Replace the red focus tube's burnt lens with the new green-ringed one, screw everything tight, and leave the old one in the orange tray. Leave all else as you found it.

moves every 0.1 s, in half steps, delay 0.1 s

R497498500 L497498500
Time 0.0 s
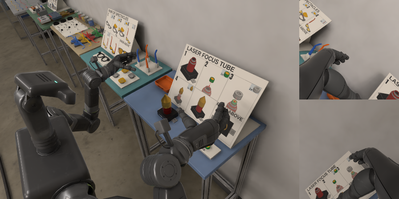C541 R519604354510518598599494491096t515488623i521606624m504606625r487607622l472604602e500653255 L461631475599516503500515401096t515512623i521394624m504394625r487393622l472396602e385701446

R496492499 L497492500e506498494
R494480497e494482497 L496480499e516490485
R494466497501500499500e490468493 L494466497501500499500e520478478
R494456497e490458496 L494454497e520466475
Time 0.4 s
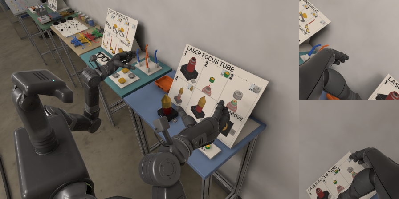C541 R519602354510517598599494491096t515488623i521606624m504606625r487607622l472604602e500651255 L461629475599516503500515401096t515512623i521394624m504394625r487393622l472396602e387700445

R496446499e492452500 L496446499e523456478
R497444500e493450501 L497446500e522452479
R497454500e490454498 L500454500e513458479
R500458500e490458496 L500458500e507460479
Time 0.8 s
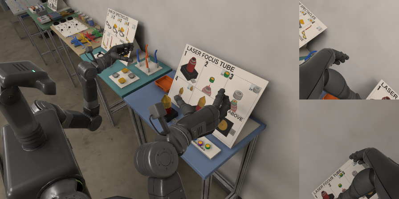C541 R518592354510517598599494491096t515488623i521606624m504606625r487607622l472604602e498641254 L460618474599515503500516401096t515512623i521394624m504394625r487393622l472396602e392691441

R500458500e490458496 L500460500e505460479
R499456501e493458498 L499456501e507458482
R499458501e493458498 L499458501e507458482
R500460500e492458497 L500460500e506460480
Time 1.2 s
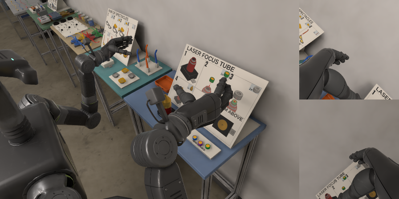C541 R519581354510517598599494491096t515488623i521606624m504606625r487607622l472604602e496632254 L461607474599515503500516401096t515512623i521394624m504394625r487393622l472396602e393682437

R500460500e492460497 L500462500e505460482
R499460501e493460498 L499462501e507460482
R500462503e494460500 L499462501e509460480
R501464501e493462498 L499464501e509460480
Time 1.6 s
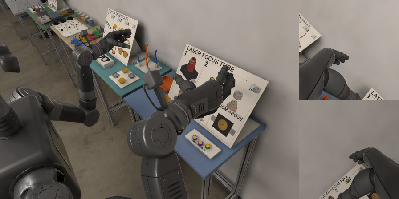C541 R519573354510517598599494491096t515488623i521606624m504606625r487607622l472604602e495622253 L461599474599515503500516401096t515512623i521394624m504394625r487393622l472396602e395673433

R501470501e492464494 L501470501e508464476
R500480500499500501500e492472494 L501482501499500501500e506474475
R499492501e496486496 Le507488482
Re500498500
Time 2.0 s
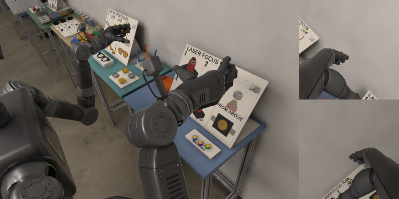C541 R519568354510517598599494491096t515488623i521606624m504606625r487607622l472604602e493615252 L461594475599515503500515401096t515512623i521394624m504394625r487393622l472396602e397665428

R499498501
hold
hold
B500499498
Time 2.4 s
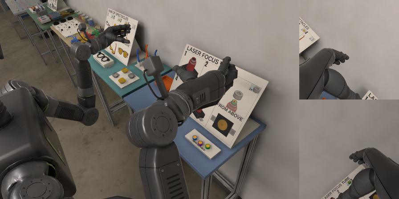C541 R519568354510518598599494491096t515488623i521606624m504606625r487607622l472604602e493615252 L461594475599516502500515401096t515512623i521394624m504394625r487393622l472396602e397665427

B501497487
B502492470
B503488453
B504485442
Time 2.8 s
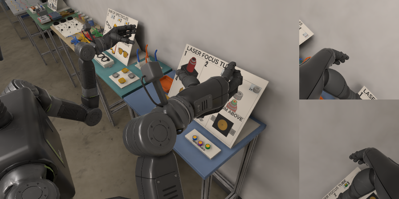C541 R520568349514518597599494487096t515488623i521606624m504606625r487607622l472604602e490615247 L467594471599516498496515401096t515512623i521394624m504394625r487393622l472396602e402665426

B504484439
B504484441
B503487451
B502491465
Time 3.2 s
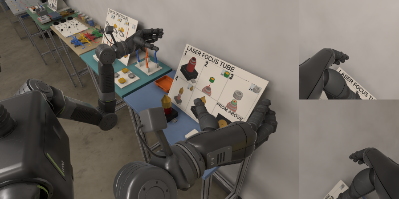C541 R526568316533517593594495468096t515488623i521606624m504606625r487607622l472604602e477615226 L498594447596516479477515404096t515512623i521394624m504394625r487393622l472396602e422665417

B501496484
hold
hold
hold
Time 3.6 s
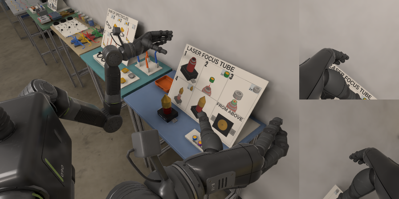C541 R525568310537518591593494463096t515488623i521606624m504606625r487607622l472604602e472615219 L503594441596516475473515405096t515512623i521394624m504394625r487393622l472396602e429665414

hold
hold
hold
hold
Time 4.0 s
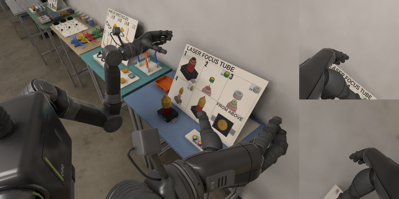C541 R525568310537518591593494463096t515488623i521606624m504606625r487607622l472604602e472615219 L503594441596516475473515405096t515512623i521394624m504394625r487393622l472396602e429665414

hold
hold
Li501500500r500507501l500501500
Li502500500m501500500r500533498l502518507
Lm502500500r502561474l505549500
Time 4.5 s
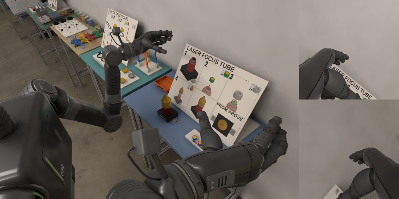C541 R525568310537518591593494463096t515488623i521606624m504606625r487607622l472604602e472615219 L503594441596516475473515405096t515512623i522395624m504394625r487398622l472397603e429665414

Li502500500r502555453l507562474
Lr504531452l505544455
Lr502507473l503515461
Ll501500480
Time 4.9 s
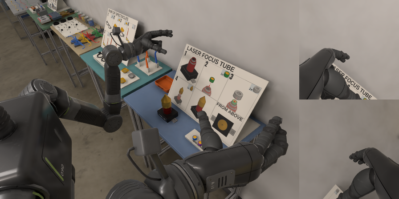C541 R525568310537518591593494463096t515488623i521606624m504606625r487607622l472604602e472615219 L503594441596516475473515405096t515512623i524395624m506394625r490460574l478462572e429665414

Lr500500494
L500498500l501500496
L504496493504504501500
L513492476511510503500
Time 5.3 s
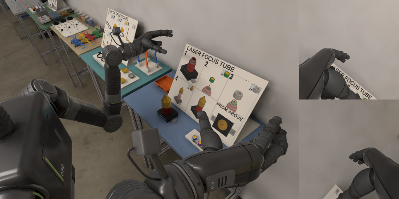C541 R525568310537518591593494463096t515488623i521606624m504606625r487607622l472604602e472615219 L503594441595516475472515405096t515512623i524395624m506394625r490460567l479461560e429665414

L523486458521518505500
L532484441530526508500e514480523
L535484424538534511500e518474530
L537488409548540512500e518468536
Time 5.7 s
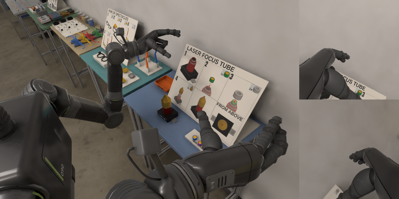C541 R525568310537518591593494463096t515488623i521606624m504606625r487607622l472604602e472615219 L509592430589527464457530415096t515512623i524395624m506394625r490460566l479461559e430663417

L536496399555544514500
L532506392562550515500
L526520392568554515500
L516534398572556514500e513444554
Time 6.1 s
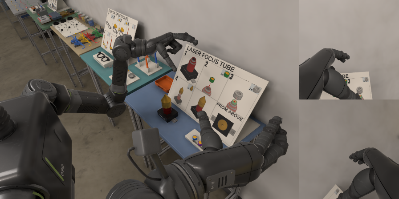C541 R525568310537518591593494463096t515488623i521606624m504606625r487607622l472604602e472615219 L517594407570555454428552453096t515512623i524395624m506394625r490460566l479461559e434654426

L506550411573558516500e507438557
L497564431572560517500e503432558
L490574452570562518500e499430557
L481580477566560520500e493430554
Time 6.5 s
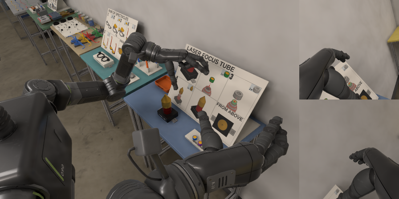C541 R526568310537518591593494463096t515488623i521606624m504606625r487607622l472604602e472615219 L517607390542585468415549518096t515512623i524395624m506394625r490460566l479461559e436641438

L476580501558558520500e486428552
L470578523551556521500e479428551
L467570543541552522500e475432546
L463562557531548520500e471436542
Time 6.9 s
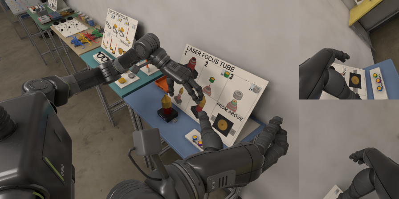C541 R526568310537518591593494463096t515488623i521606624m504606625r487607622l472604602e472615219 L511625392519598494428518567096t515512623i524395624m506394625r490460566l479461559e434626449

L463552566521542519500e465442539
L462542570514536517500e464446535
L463534571508530514500e464450529
L465526570503524511500e461456526
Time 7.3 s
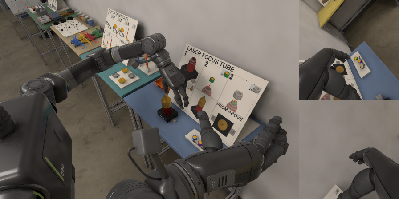C541 R526568310537518591593494463096t515488623i521606624m504606625r487607622l472604602e472615219 L503637407505600506451498587096t515512623i524395624m506394625r490460566l479461559e426613457

L468518564498520507500e463464522
L472512557496516507500e469472516
L475506549496512504500e476476512
L479504539496508501500e474482511
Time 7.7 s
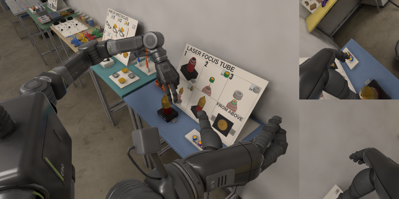C541 R525568310537518591593494463096t515488623i521606624m504606625r487607622l472604602e472615219 L496641420500600503464497593096t515512623i524395624m506394625r490460566l479461559e418605462

L484502529494506500500e480486508
L490500521e490492504
L494500511497502500500e499498501
L497500503
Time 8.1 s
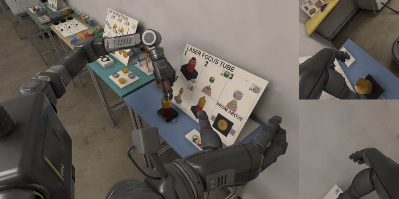C541 R525568310537518591593494463096t515488623i521606624m504606625r487607622l472604602e472615219 L493642426500600500467500595096t515512623i524395624m506394625r490460566l479461559e414602464

hold
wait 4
L499496499
hold
hold
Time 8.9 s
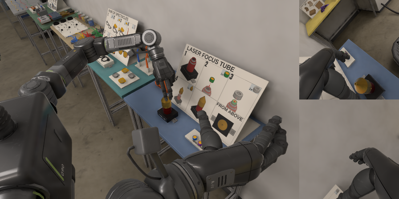C541 R525568310537518591593494463096t515488623i521606624m504606625r487607622l472604602e472615219 L493642426500600500468500595096t515512623i524395624m506394625r490460566l479461559e414602464

L497498500
hold
L497498500500502500500t500496501i500507501m500504500
L499502501500512500500t500491501i500512501m500509500
L500506503500528500500t500489501i500514501m500512500
L503514506500552500500t500487500i500512500m500512500
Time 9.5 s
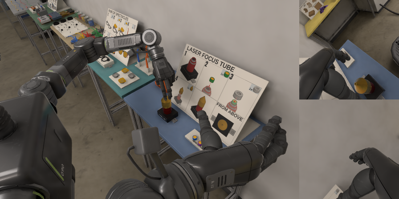C541 R525568310537518591593494463096t515488623i521606624m504606625r487607622l472604602e472615219 L493642426500600500471500596093t515508624i524402625m506398625r490460566l479461559e415602463

L504520510501572499500t500488500i500511500m500512500
L505526511503588500500t500488500i500504500m500512500e577506459
L504528510503598500500t500493500i500504500m500505500e583500451
L503532506500602500500t500495500i500503500m500505500e579500446
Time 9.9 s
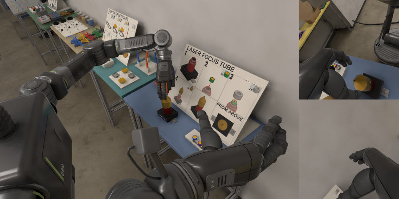C541 R525568310537518591593494463096t515488623i521606624m504606625r487607622l472604602e472615219 L494646428500600500520500598063t515493624i524416626m506414625r490460566l479461559e427604458

L500534503500602500500t500493500i500504500e570484449
L499538501503598500500t500501500i500501500m500501500e558462453
L499536501503590500500t500501500m500501500e546464458
L499532501501574499500t500502500i500500499e532478470
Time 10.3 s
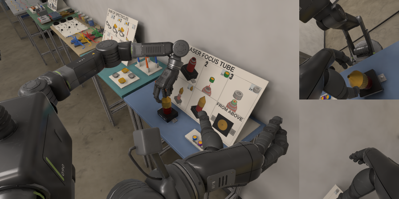C541 R526568310537518591593494463096t515488623i521606624m504606625r487607622l472604602e472615219 L495655429500600499582500557053t515486624i524419626m506418625r490460566l479461559e442600447

L496528501500552500500i500501500e519496482
L499516501500528500500
L499510501500512500500
hold
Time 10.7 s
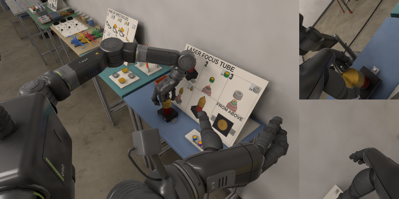C541 R526568310537518591593494463096t515488623i521606624m504606625r487607622l472604602e472615219 L495661429500600499598500520055t515488624i524419625m506418625r490460566l479461559e447598443

L497500500
hold
hold
L500498500t500496500i500504500m500504500
L501498499501498499500t500495500i500505500m500505500
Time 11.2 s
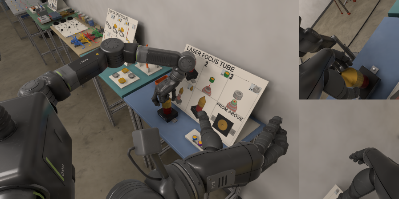C541 R526568310537518591593494463096t515488623i521606624m504606625r487607622l472604602e472615219 L495661430500600499598500518054t515488624i524419626m506418625r490460566l479461559e447598443

L501498499t500495500i500505500m500505500
L500498500500498500500t500496500i500506500m500505500
L499498501500494500500t500496500i500506500m500505500
L497498500500490500500t500496500i500506500m500505500
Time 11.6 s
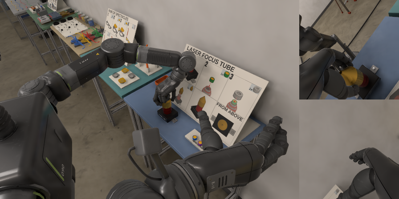C541 R526568310537518591593494463096t515488623i521606624m504606625r487607622l472604602e472615219 L495661429500600500598500520042t515483624i524426626m506425625r490460566l479461559e447599442

L497498500500478500500t500499500i500502500m500501500
L499498501500460500500t501490499i499505499m500504499r500499499l500500499
L499498501500430500500t502480496i498509498m500509497r500500497l500500497e477506522
L499498501500404500500t503474493i498513496m500512495
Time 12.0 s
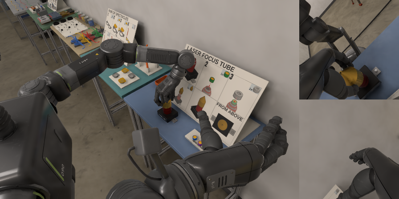C541 R526568310537518591593494463096t515488623i521606624m504606625r487607622l472604602e472615219 L495661429500600501591500542039t514482624i524427626m506427626r490460566l479461559e446600444

L499498501500390500500i498514496m500511496r500500497e441506551
L496498501499386499500t509474493i498516496m500513496r500500497l501499498
L496496501499386499500r500500497l501499498e410498562
L496496501499388499500r500500497l501499498
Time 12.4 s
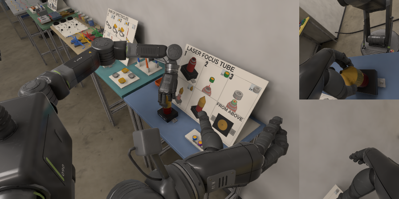C541 R526568310537518591593494463096t515488623i521606624m504606625r487607622l472604602e472615219 L496661429500600501532499595037t512480624i524428625m506428625r490460562l479460556e435601453

L494498503500388500500r500500497l500500498e403488549
L494498503499390499500
L493496501499400499500t507474493r500499498l500500498e417482529
L493498501500410500500
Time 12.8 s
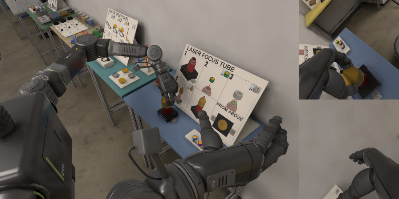C541 R526568310537518591593494464096t515488623i521606624m504606625r487607622l472604602e472615219 L496661429499600501461499592037t514480624i525428625m506428625r490460559l479460553e415599463

L494498500500418500500e452476513
L493498498500428500500i497517496r500499499l500499499
L493498498500432500500
L493498496500434500500
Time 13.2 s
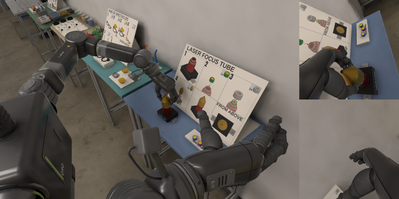C541 R526568310537518591593494464096t515488623i521606624m504606625r487607622l472604602e471615219 L496661430499600500412499547037t516480624i524427626m506428625r490459557l479459552e404594466

L493498496501432499500t504474493m499512496r499499499l500499499
L493498496503432500500
L496498496501428501500
L496498496500420500500
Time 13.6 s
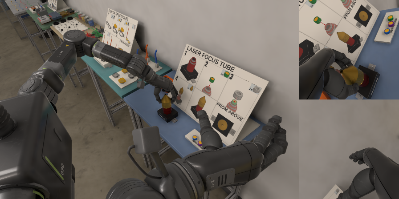C541 R526568310537518591593494463096t515488623i521606624m504606625r487607622l472604602e471615219 L495661430499600500400499498037t516479624i523427626m505428625r490458556l478458551e403593466

L496498496501410499500
L499498496501402501500
L499498496501396501500e594494465
L500498497501390501500
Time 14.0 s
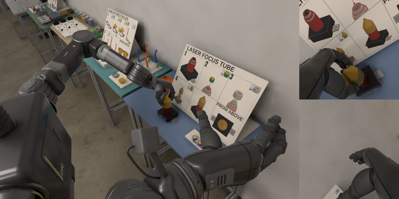C541 R525568310537518591593494463096t515488623i521606624m504606625r487607622l472604602e471615219 L495661430500600498425499434037t517480624i523427626m505429625r490458556l478458551e414594464

L500498497501388501500t502474493r500499499
L500498497501388501500e587506447
Re497498497 L500498497503388503500e580494442
L501500499501388504500e575470439
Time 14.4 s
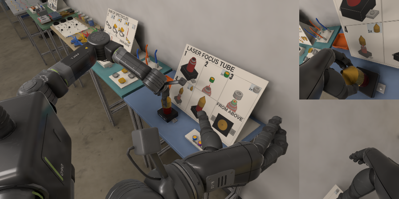C541 R525567310537517591593494463096t515488623i521606624m504606625r487607622l472604602e471615219 L495661429501600499498499400037t516480624i523427626m505429625r490457556l478458551e433594454

Re503506500 L500498500500388503500e562460440
L500498500501412501500e542470454
L500498500501458501500
hold
